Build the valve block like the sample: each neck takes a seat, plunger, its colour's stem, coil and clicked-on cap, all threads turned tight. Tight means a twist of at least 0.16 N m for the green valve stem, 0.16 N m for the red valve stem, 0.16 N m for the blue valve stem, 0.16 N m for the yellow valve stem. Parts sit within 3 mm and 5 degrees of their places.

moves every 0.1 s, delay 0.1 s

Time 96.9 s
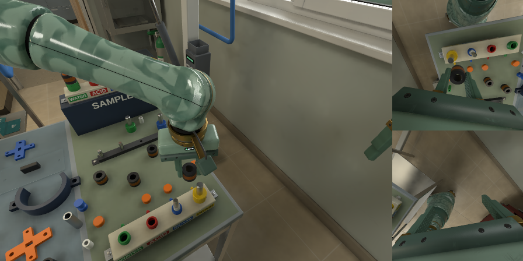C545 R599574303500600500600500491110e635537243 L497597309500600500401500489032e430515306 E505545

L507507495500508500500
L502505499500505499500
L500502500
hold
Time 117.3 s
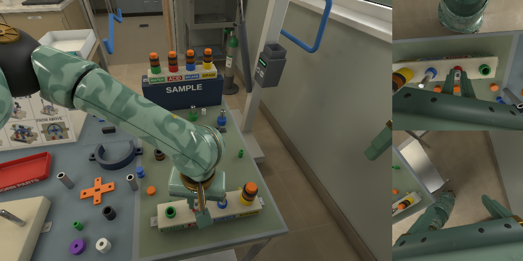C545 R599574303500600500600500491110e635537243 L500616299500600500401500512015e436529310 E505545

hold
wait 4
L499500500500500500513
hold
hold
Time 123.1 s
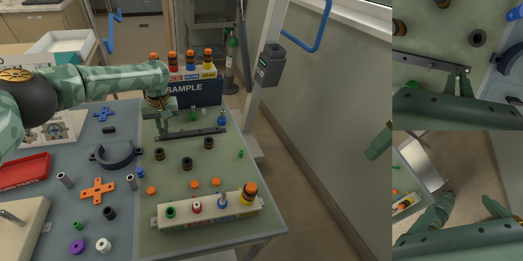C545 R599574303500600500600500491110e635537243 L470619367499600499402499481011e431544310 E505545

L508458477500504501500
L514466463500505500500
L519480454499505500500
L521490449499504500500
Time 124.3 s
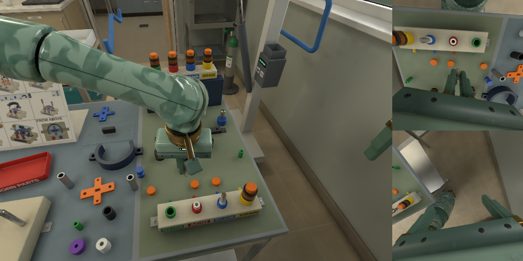C545 R599574303500600500600500491110e635537243 L494602312500600501400500500011e426521307 E505545

L515507463499505500500
L509509478499505500500
L504510490500504499500
L501506497500503499500
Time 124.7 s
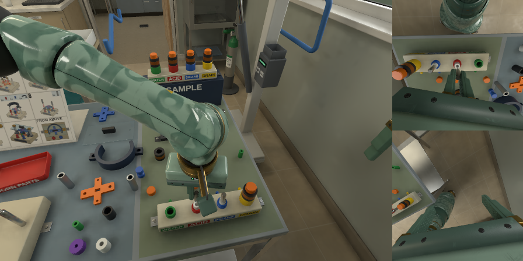C545 R599574303500600500600500491110e635537243 L500605299500600500400500508011e435520308 E505545

hold
L500499499500500500500
hold
hold
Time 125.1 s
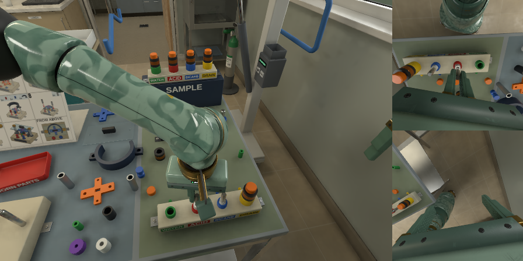C545 R599574303500600500600500492110e635537243 L500606299500600500400500509011e435522309 E505545

hold
L500500500
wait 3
L500502499
L500504499
L500507500
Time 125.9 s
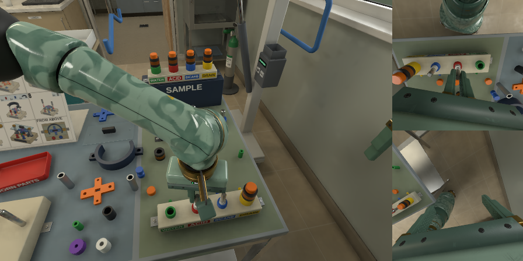C545 R599574303500600500600500491110e635537243 L500607299500600500400500509011e435522309 E505545

L500509500
L500509500
L499506500
hold
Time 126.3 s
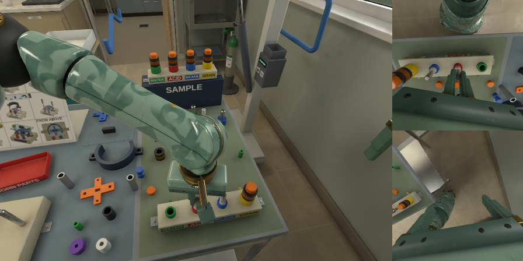C545 R599574303500600500600500491110e635537243 L500611299500600500400500509011e436524309 E505545

hold
L500500499
hold
L500500499500500500514
hold
L500500500
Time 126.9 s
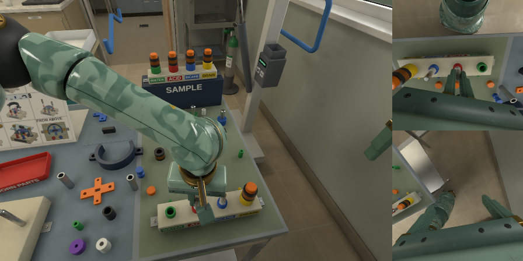C545 R599574303500600500600500491110e635537243 L500611299500600500400500509012e436525309 E505545

hold
hold
hold
L499487499500499500500
L494475500500498500525
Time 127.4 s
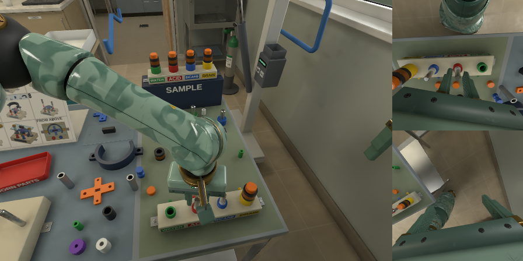C545 R599574303500600500600500491110e635537243 L500611299500600500400500509025e436525309 E505545

L476475502500498500500
L457484504500498500500
L445493505
L443499505499498501500
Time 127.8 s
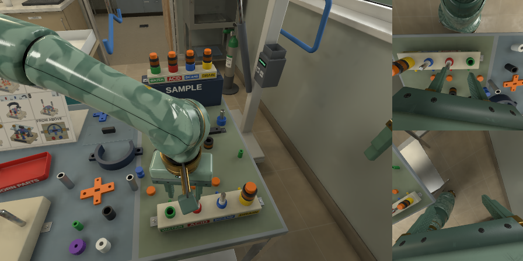C545 R599574303500600500600500492110e634537243 L490602300500600501400500506050e424518306 E505545

L444501505499498501500
L444502506500498501500
L443503506500498500500
L443504505500498500500
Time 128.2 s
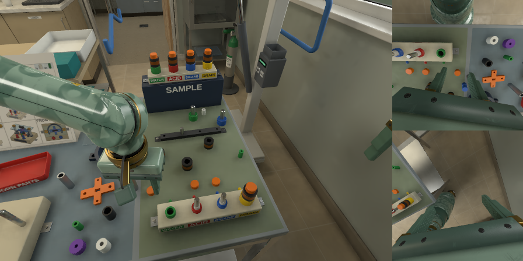C545 R599574303500600500600500491110e635537243 L466602302500600500400500503050e400519297 E505545

L443503505500498501500
L444503506500498501500
L445503506e460525455
L444503506500498501500
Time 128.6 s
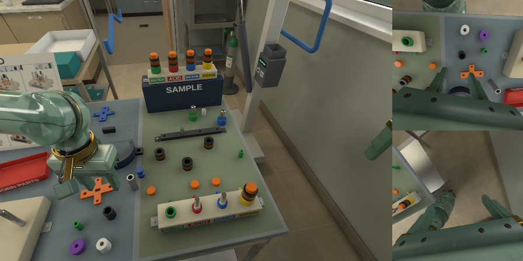C545 R599574303500600500600500492110e635537243 L442604305501600500400501500050e378526280 E505545

L442504506
L442503507500498501500
L443503507500498501500
L443503507500498501500
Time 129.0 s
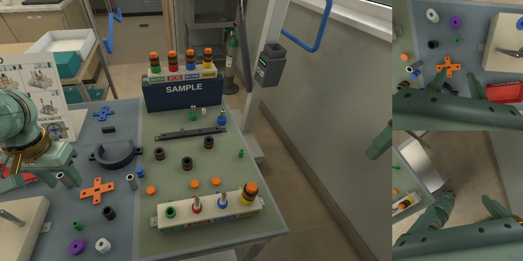C545 R599573302500600500600500491110e635537243 L418604307500600500400500498050e366535260 E505545

L442504507500498501500
L442504507500498501500
L443503506500498501500
L442503506500497501500
